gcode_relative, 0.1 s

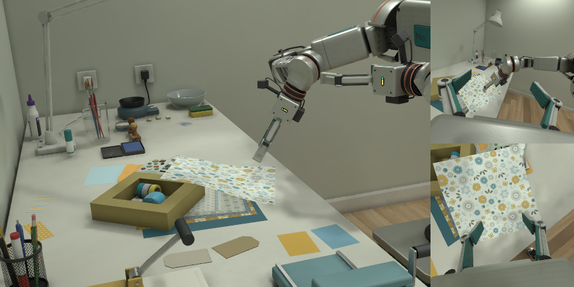R 581 -167 100, 43 -23 -87, -47 -88 0, 102. L 460 98 350, 27 -96 -7, -96 -27 -3, 144. Camera 1069 1206 605, -24 -92 -31, -96 27 -6

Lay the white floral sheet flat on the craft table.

T1 G91 G1 X0.9 Y3.2 Z-1.8
T2 G91 G1 X0.0 Y0.1 Z0.0
